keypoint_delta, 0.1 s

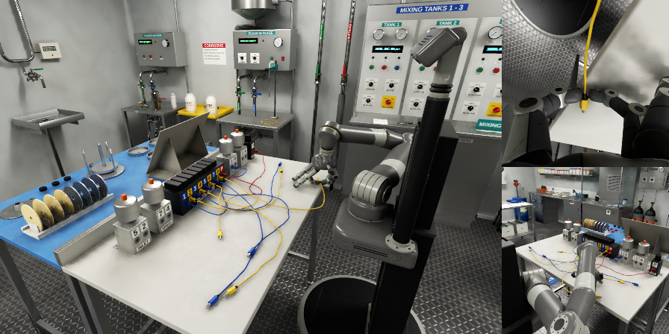R 328 664 1211, -4 99 13, -100 -4 -3, 10, tips 0 -18 157, 30 125 157, 0 15 160, -30 121 160. Base. Camera 668, -1 42 91, 100 2 0

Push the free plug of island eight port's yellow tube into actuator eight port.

R500501500492500500507501500t500503501i500500499m500495501r500504496 B500500500
